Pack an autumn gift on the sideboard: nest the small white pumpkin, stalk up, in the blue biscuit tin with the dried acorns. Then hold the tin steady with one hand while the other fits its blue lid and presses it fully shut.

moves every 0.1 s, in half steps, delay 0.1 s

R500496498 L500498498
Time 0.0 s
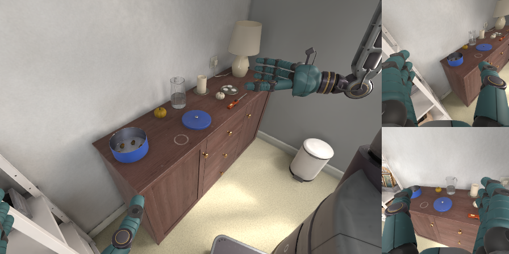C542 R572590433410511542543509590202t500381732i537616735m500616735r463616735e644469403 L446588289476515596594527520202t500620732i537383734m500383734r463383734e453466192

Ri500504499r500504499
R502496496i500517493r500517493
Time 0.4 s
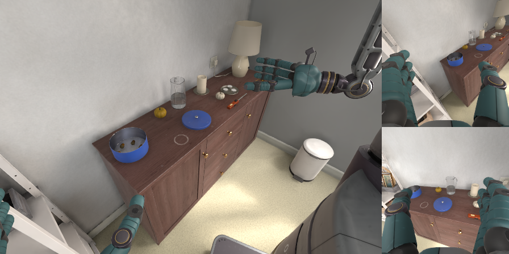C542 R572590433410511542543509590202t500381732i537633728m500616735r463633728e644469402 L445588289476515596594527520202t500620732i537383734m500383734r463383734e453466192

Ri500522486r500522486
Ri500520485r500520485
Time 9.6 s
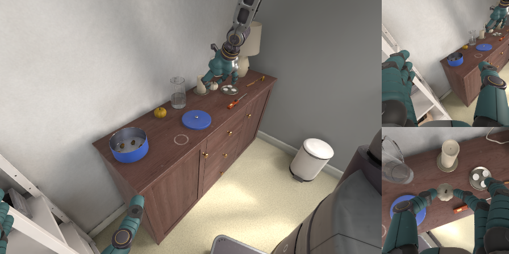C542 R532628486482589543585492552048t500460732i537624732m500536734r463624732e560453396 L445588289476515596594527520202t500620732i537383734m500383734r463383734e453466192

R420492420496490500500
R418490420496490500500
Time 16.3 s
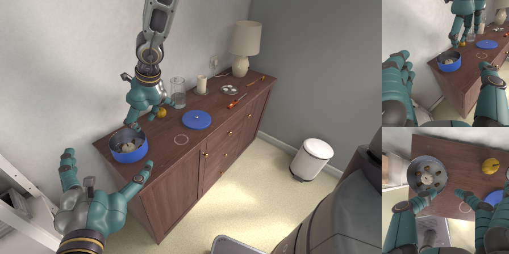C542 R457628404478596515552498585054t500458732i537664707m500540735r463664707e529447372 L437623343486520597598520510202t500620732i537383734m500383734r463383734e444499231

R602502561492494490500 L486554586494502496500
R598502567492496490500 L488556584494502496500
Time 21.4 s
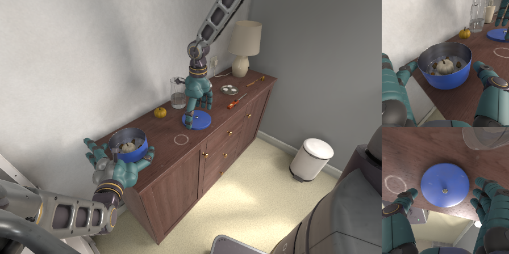C542 R510655449500600500541500591173t500397733i537598735m500598735r463598735e565478410 L432654387493526596599515504173t500603733i537339710m500402735r463339710e453530258

R502514498t500501499i500499500m500499500r500499500e492520504 L498498506t500499499i500497497m500502500r500497497
R502512496t500503500e492522504 Lt500493499m500502499
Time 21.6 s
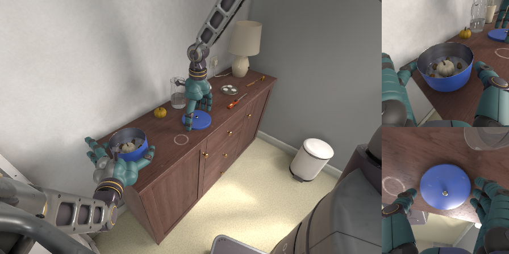C542 R510657449500600500541500591173t500397733i537596735m500598735r463596735e564480410 L431654388492526596599515504170t500604733i537343713m500406735r463343713e453531259

R502510498t500505500i500498500m500497500r500498500e492520504 L502496498t500488499m500505499
R500510498t500504500i500496500r500496500e492520504 Lt500489500m500511500
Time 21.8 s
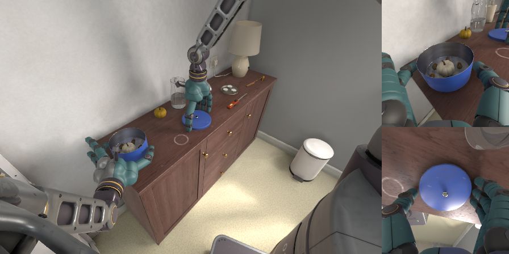C542 R510659449500600500541500591171t500398732i537596735m500597735r463596735e564481410 L431654388492526596599515504163t500598732i537341711m500407735r463341711e453531259

Rt500509500i500495500m500492500r500495500e494518504 Lt500491500m500501500
R502506498t500512500i500495500m500495500r500495500 Lt500503500m500502500
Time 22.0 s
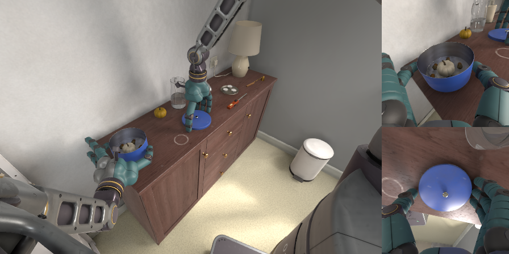C542 R510659449500600500541500591169t500398732i537594734m500595734r463595734e564481411 L431654388492526596599515504158t500594732i537340711m500408734r463340711e453531259

Rt500513500i500493500m500499500r500493500 Lt500501501i500498498m500509501r500498498
Rt500500501i500489500m500501500r500488500 Lt500497502i500503503m500516502r500503503
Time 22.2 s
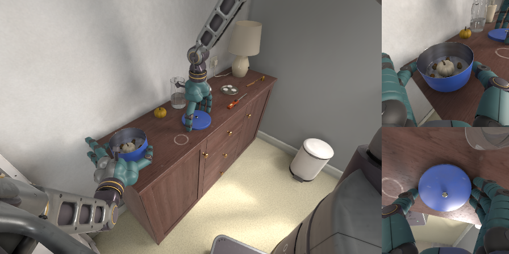C542 R510659449500600500541500591164t500402731i537592734m500595734r463593734e564481411 L431654388492526596599515504159t500596732i537341711m500409734r463341711e453531259

Ri500487501r500486501 Lt500493502i500509507m500515502r500509507
Rt500502501i500500501m500497501r500499501 Lt500489501i500510508m500515501r500510508
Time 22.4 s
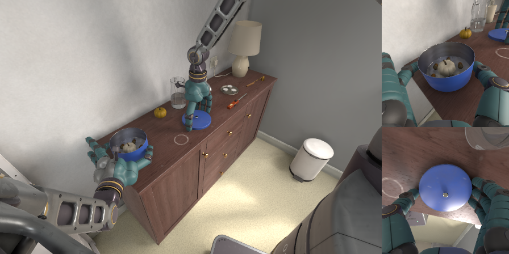C542 R510659449500600500541500591166t500401732i537587734m500596734r463587734e564481411 L431654388492526596599515504157t500597733i537345715m500412735r463345715e453531259

Rt500508501i500501501m500496501r500501501 Lt500488501i500510507r500510507
Rt500512502i500500501m500494501r500500501 Li500510507r500510507
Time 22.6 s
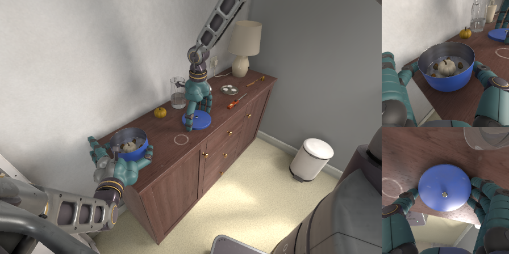C542 R510659449500600500541499591164t500402732i537588735m500595735r463588734e564481410 L431654388492526596599515504156t500596733i537352720m500412735r463352720e453531259

Rt500511502r500498501 Lt500490501m500515501
Rt500512502i500495501m500492501r500495501 Li500507505r500507505
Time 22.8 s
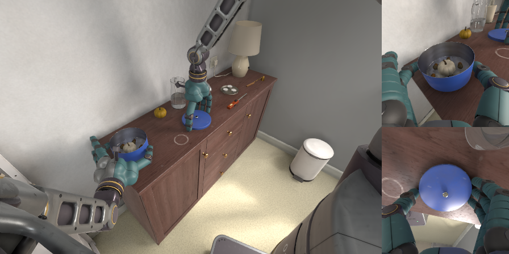C542 R510659449500600500541500591163t500404732i537588735m500595735r463589734e564481410 L431654388492526596599515504156t500595732i537357724m500411735r463357724e453531259

Ri500495500
Rt500511501 Li500502501r500502501
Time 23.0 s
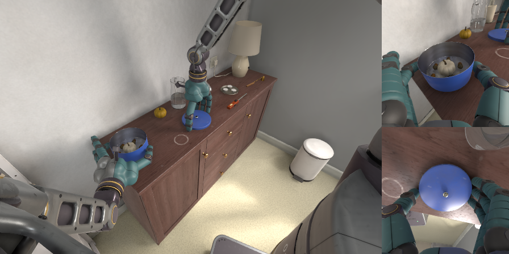C542 R510659449500600500541500591163t500404732i537588735m500595735r463589735e564481410 L431654388492526596599515504156t500596732i537360726m500411735r463360726e453531259

Li500498498r500498498
R502506496
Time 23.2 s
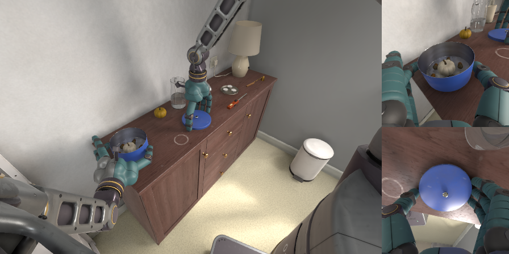C542 R510659449500600500541499591163t500404732i537588734m500594735r463589735e564481410 L431654388492526596599515504156t500596732i537364728m500411735r463364728e453531259

R502484496
R500456498500498500500
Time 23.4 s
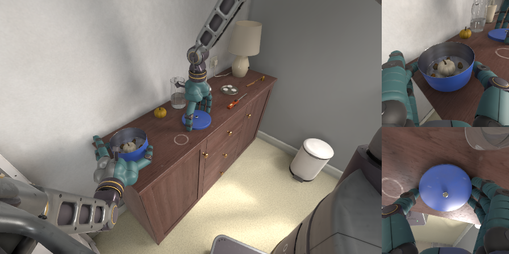C542 R510657449501600500541500591162t500404732i537587734m500594735r463588735e564480410 L431654388492526596599515504156t500596732i537366729m500411735r463366729e453531259

R498420500500496500500
R496398494500494500500e518438483
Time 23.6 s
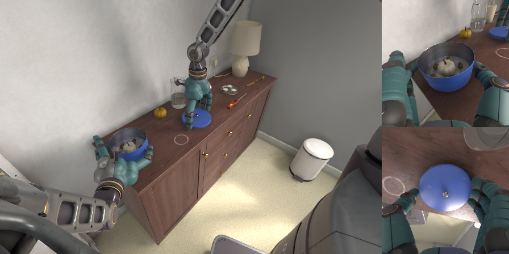C542 R510651449501600500540499592162t500404732i537587734m500594735r463588735e566475409 L431654388492526596599515504156t500596732i537366729m500411735r463366729e453531259

R482394486500494500500e509438478
R461404471498492500500e495450476
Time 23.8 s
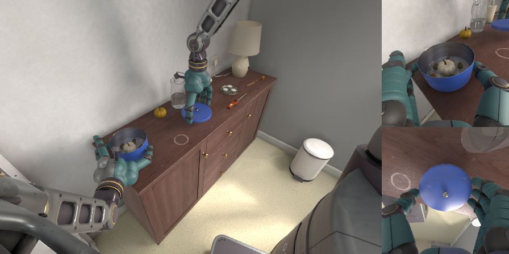C542 R508641448500600501538499593162t500404732i537587734m500594735r463588735e568466406 L431654388492526596599515504156t500596732i537366729m500411735r463366729e453531259

R437430454498490500500
R420460442498490498500
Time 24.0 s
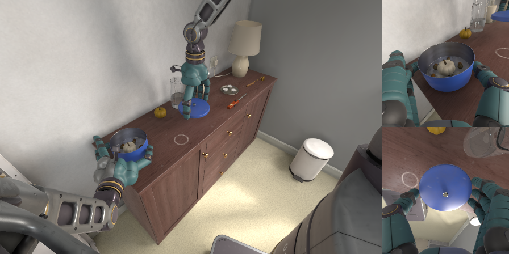C542 R500632442499600501533499594162t500404732i537587734m500594735r463588735e566461403 L431654388492526596599515504156t500596732i537366729m500411735r463366729e453531258

R410480433498490498500 L500496498
R406488433498490498500
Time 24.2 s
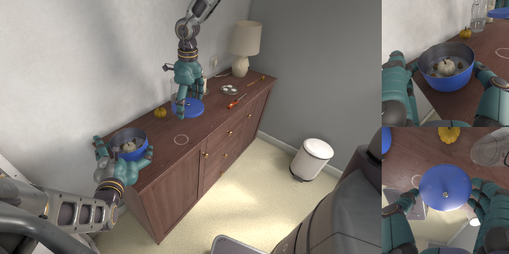C542 R493631437500600501531499595162t500404732i537587734m500594735r463588735e561461401 L431654388492526596599515504156t500596732i537366729m500411735r463366729e453531259

R410488433500490500500e436514482
R410486435500490502500e437512478
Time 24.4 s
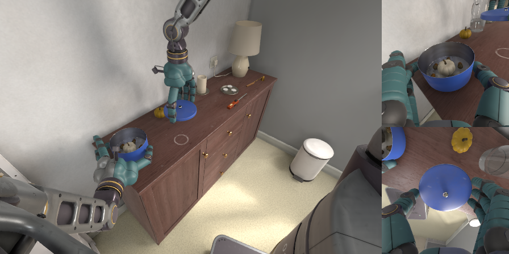C542 R484630431501600500528499596162t500404732i537587734m500594735r463588735e555462399 L431654388492526596599515504156t500596732i537366729m500411735r463366729e453530259

R412486434500490502500 L502496498
R412488434500490502500
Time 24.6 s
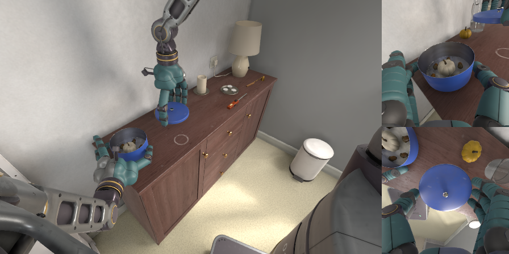C542 R474629424501600500524500597162t500404732i537587734m500594735r463588735e549462396 L431654388492526596599515504156t500596732i537366729m500411735r463366729e453530259

R410488435500490502500
R412488436500492502500
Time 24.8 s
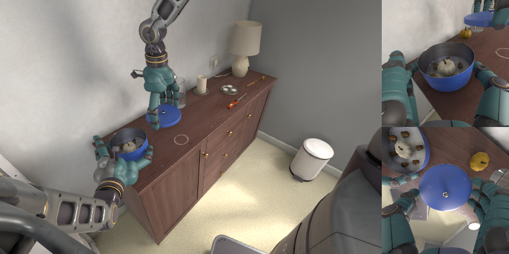C542 R465629417500600500521500598162t500404732i537587734m500594735r463588735e543464394 L431654388492526596599515504156t500596732i537366729m500411735r463366729e453530259

R412488436500492502500e437524472
R412488434500490502500
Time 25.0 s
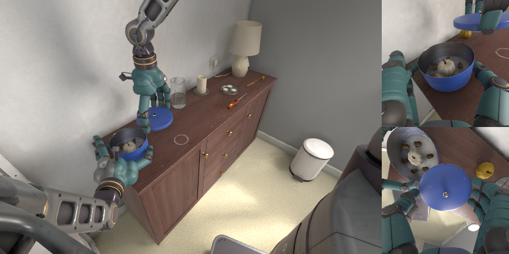C542 R456628411500600500518500598162t500404732i537587734m500594735r463588735e537466391 L431654388492526596599515504156t500596732i537366729m500411735r463366729e453530259

R410492433500488502500
R412498436500488502500
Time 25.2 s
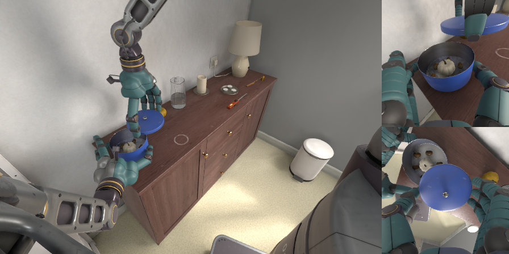C542 R446627404500600500514500599162t500404732i537587734m500594735r463588735e531468388 L431654388492526596599515504156t500596732i537366729m500411735r463366729e453530259

R422518442500490502500
R435536452502494502500
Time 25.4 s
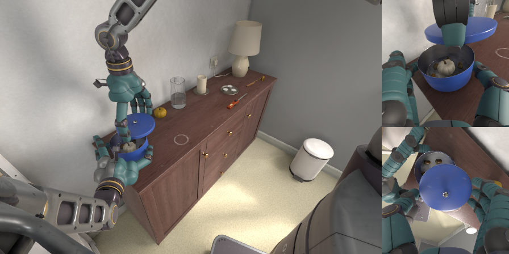C542 R437629398501600500510500599162t500404732i537587734m500594735r463588735e525473385 L431654388492526596599515504156t500596732i537366729m500411735r463366729e453530259

R457544465502496504500e449550479
R475538479502496504500
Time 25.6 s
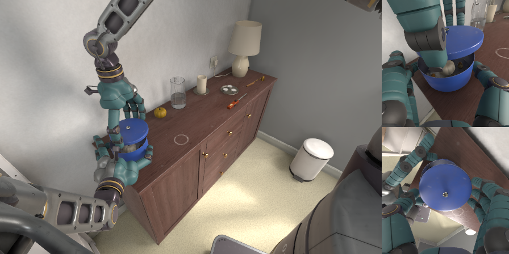C542 R432634394501600500509500600162t500404732i537587734m500594735r463588735e519478383 L431654388492526596599515504156t500596732i537366729m500411735r463366729e453530259

R490520492
hold
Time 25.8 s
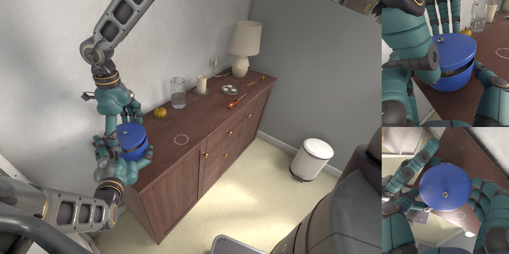C542 R430638393501600500507500600162t500404732i537587734m500594735r463588735e517480382 L431654388492526596599515504156t500596732i537366729m500411735r463366729e453530259

hold
hold
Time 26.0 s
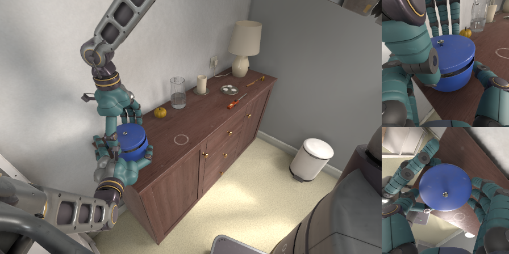C542 R430637393500600500507500600162t500404732i537587734m500594735r463588735e517480382 L431654388492526596599515504156t500596732i537366729m500411735r463366729e453530259

R502496498
hold
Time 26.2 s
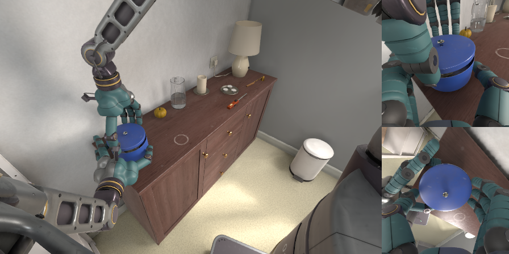C542 R430637393500600500507500600162t500404732i537587734m500594735r463588735e518479382 L431654388492526596599515504156t500596732i537366729m500411735r463366729e453530259

hold
R504496500
hold
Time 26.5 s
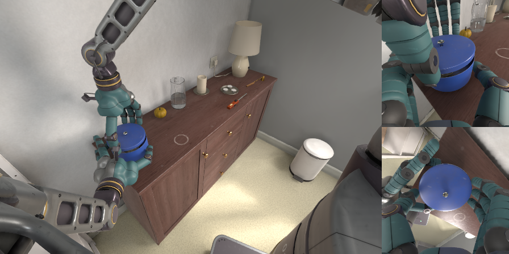C542 R430638393500600500507500600162t500404732i537587734m500594735r463588735e518479382 L431654388492526596599515504156t500596732i537366729m500411735r463366729e453530259

hold
Rt500511501i500495501m500491501r500497500
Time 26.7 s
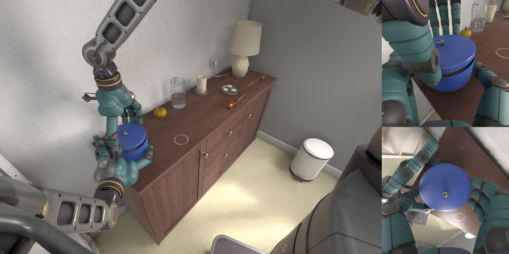C542 R431638393500600500507500600162t500404732i537587734m500594735r463588735e518479382 L431654388492526596599515504156t500596732i537366729m500411735r463366729e453530259

hold
R504498496
R510504494500500502500
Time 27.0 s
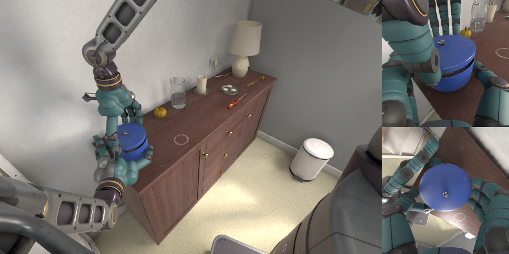C542 R431638393500600500508500600162t500404732i537587735m500594735r463588735e518479382 L431654388492526596599515504156t500596732i537366729m500411735r463366729e453530259

R514508494500500504500
R512508496502500504500
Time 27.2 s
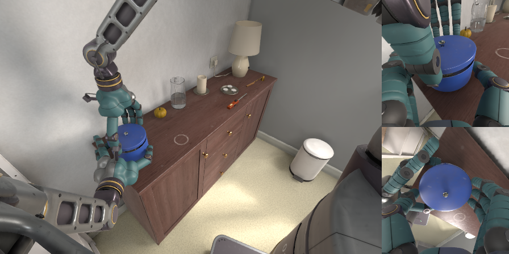C542 R432639393499600500508500600162t500404732i537587735m500594735r463588735e519479383 L431654388492526596599515504156t500596732i537366729m500411735r463366729e453530259

R506504496502500504500
R498502496500500502500
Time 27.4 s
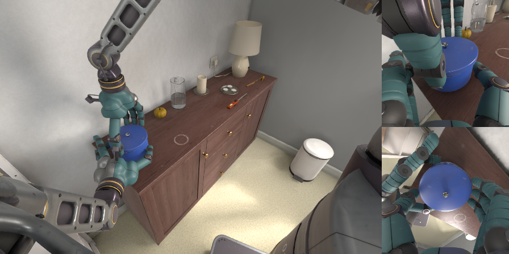C542 R433640393497600501507499600162t500404732i537587735m500594735r463588735e519478383 L431654388492526596599515504156t500596732i537366729m500411735r463366729e453530259

R496502498
R494500498500500498500
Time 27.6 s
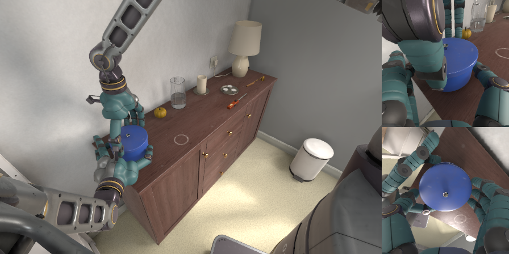C542 R432641393497600501508499600162t500404732i537587735m500594735r463588735e519479383 L431654388492526596599515504156t500596732i537366729m500411735r463366729e453530259

R494498498500500496500
R494498498500500496500
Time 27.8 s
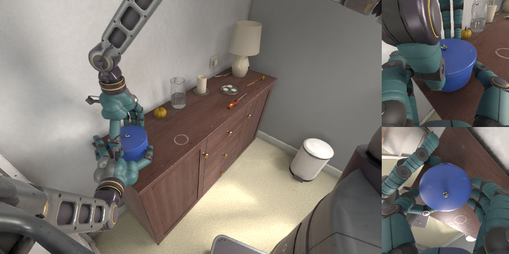C542 R432641393498600501507500600162t500404732i537587735m500594735r463588735e518481383 L431654388492526596599515504156t500596732i537366729m500411735r463366729e453530259

R496500498500500496500
R500502496500500496500
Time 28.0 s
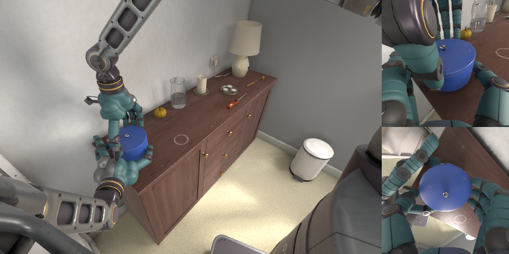C542 R431641393500600500508500600162t500404732i537587735m500594735r463588735e517482382 L431654388492526596599515504156t500596732i537366729m500411735r463366729e453530259

R502502498
R504502498
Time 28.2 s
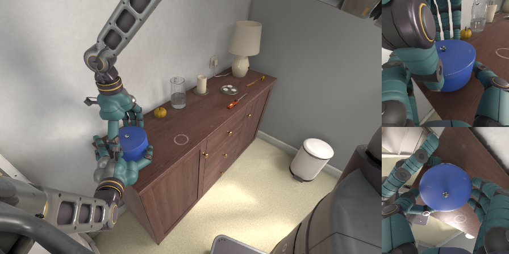C542 R431642393501600500508500600162t500404732i537587735m500594735r463588735e516483382 L431654388492526596599515504156t500595732i537366729m500411735r463366729e453530259

R504502498
R504500498
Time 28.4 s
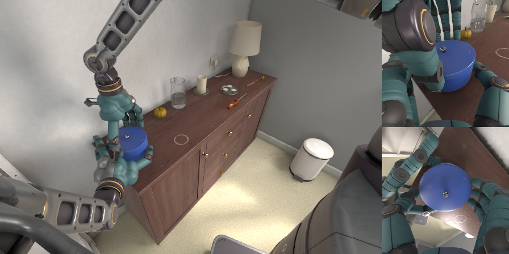C542 R431643393501600500508500600162t500404732i537587735m500594735r463588735e516484382 L431654388492526596599515504156t500596732i537366729m500411735r463366729e453530259

R502500498
hold
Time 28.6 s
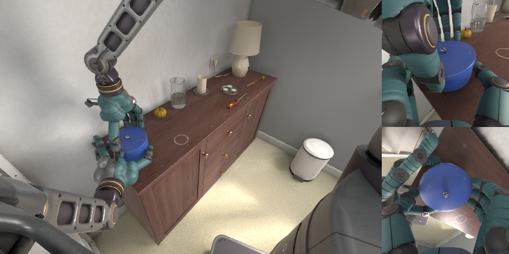C542 R431643393501600500508500600162t500404732i537587735m500594735r463588735e516484382 L431654388492526596599515504156t500596732i537366729m500411735r463366729e453530259

hold
R502498496
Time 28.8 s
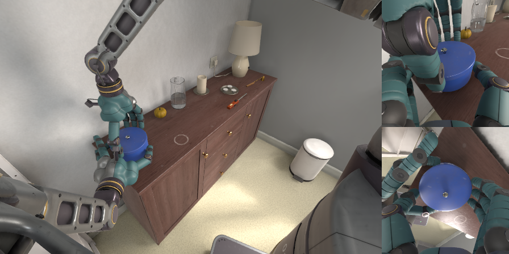C542 R431644393501600500508499600162t500404732i537587735m500594734r463588735e516484382 L431654388492526596599515504156t500596732i537366729m500411735r463366729e453530259

R502500496t500518502i500492501m500487502r500493501
R502502496t500528502i500487501m500482502r500488501
R502504496t500529502i500486501m500481502r500487501
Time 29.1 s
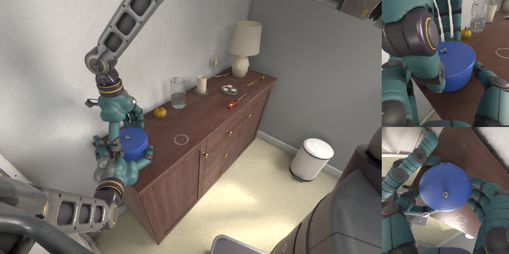C542 R431644393501600501508499600161t500405732i537587735m500594735r463587735e516484382 L431654388492526596599515504156t500596732i537366729m500411735r463366729e453530259

R502506498t500530502i500485501m500480502
R502506498
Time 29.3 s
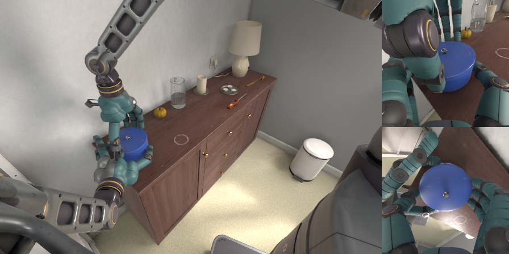C542 R431644393501600500508500600161t500405732i537587735m500594735r463587735e516484382 L431654388492526596599515504156t500596732i537366729m500411735r463366729e453531259

R502508498i500486501
R502510498
R502512498
R502514496
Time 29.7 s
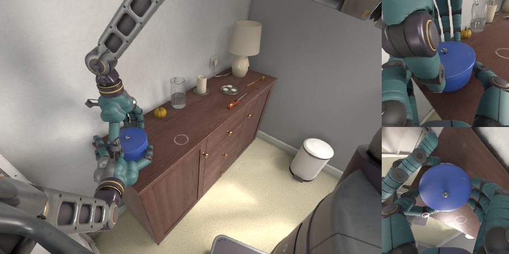C542 R431644393501600500508500600161t500405732i537586735m500594734r463587735e516484382 L431654388492526596599515504156t500595732i537366729m500411735r463366729e453531259

R502516496i500485501m500483502r500486501
R502518496
R502520498
R502522498
R502524496
